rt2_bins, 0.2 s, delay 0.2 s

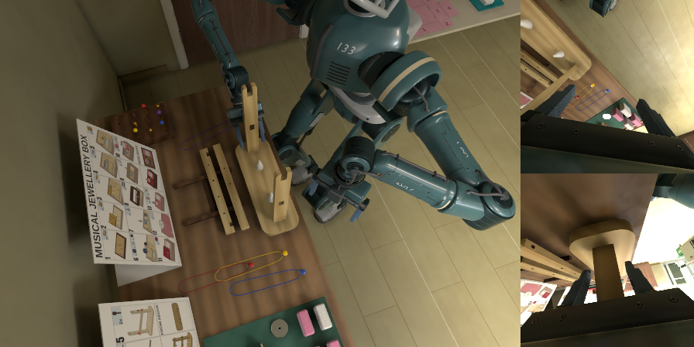R 351 -30 74, 18 68 -71, -97 25 -1, 62. L 329 325 244, 13 5 -99, -35 94 0, 110. Base. Camera 651 511 1097, -23 -38 -90, -84 54 -2

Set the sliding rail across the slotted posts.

0 126 113 141 129 130 124 166 128 128 128 128 128 128 0 128 128 128
